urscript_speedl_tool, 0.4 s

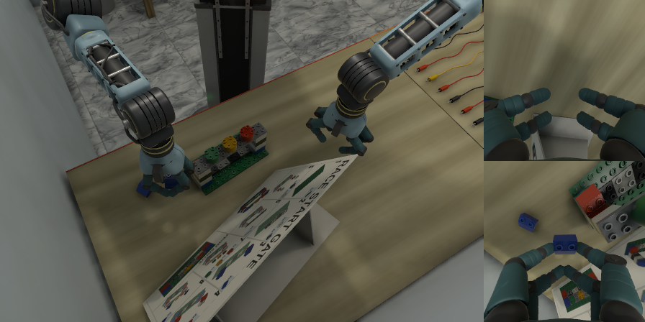R -149 702 322, 1 99 -15, 100 -1 0, 25, tips 18 -19 130, 19 22 131, -19 5 125, -19 -5 125. L 218 710 437, 0 100 0, 82 0 -57, 33, tips 19 25 109, 19 -24 109, -19 -25 109, -19 24 109. Base. Camera 792, 0 88 48, 100 0 0

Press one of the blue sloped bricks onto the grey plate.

speedl(in_tool([0.060, 0.062, -0.115, 0.18, -0.03, 1.53]), a=5) # right
rq_move(233) # right
set_thumb([0.000, 0.000, 0.000]) # right
set_index([0.000, 0.000, 0.000]) # right
set_middle([0.000, 0.000, 0.000]) # right
set_ring([0.000, 0.000, 0.003]) # right
speedl(in_tool([0.001, 0.001, 0.000, 0.00, 0.00, 0.00]), a=5) # left
rq_move(180) # left
set_thumb([0.000, 0.000, 0.000]) # left
set_index([0.000, 0.000, 0.000]) # left
set_middle([0.000, 0.000, 0.000]) # left
set_ring([0.000, 0.000, 0.000]) # left
set_base([0.000, 0.000, 0.000])
